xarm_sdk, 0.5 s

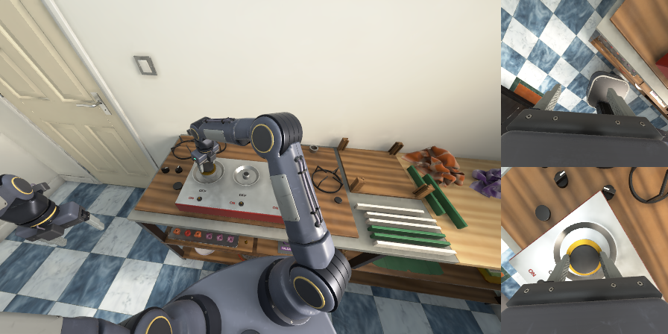R 594 5 973, 16 11 -98, 56 -83 0, 57. L 384 410 1023, 0 -1 -100, 18 -98 1, 88. Base. Head -18 49. Camera 47 -23 1545, 62 -21 -75, -32 -95 0
right.set_servo_cartesian([593.5, 4.9, 972.9, -179.9, -11.4, 34.3])
right.set_gripper_position(440)
left.set_servo_cartesian([384.3, 410.1, 1023.4, 179.7, 0.2, 10.4])
left.set_gripper_position(682)
base.move(0.0, 0.0, 0.0)
head.move(-18.4, 48.8)

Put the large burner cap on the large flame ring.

right.set_servo_cartesian([593.2, 5.2, 971.8, -179.9, -11.4, 34.3])
right.set_gripper_position(560)
left.set_servo_cartesian([384.3, 409.9, 1023.5, 179.8, 0.2, 10.4])
base.move(-0.1, 0.1, 0.0)
head.move(-18.3, 48.8)
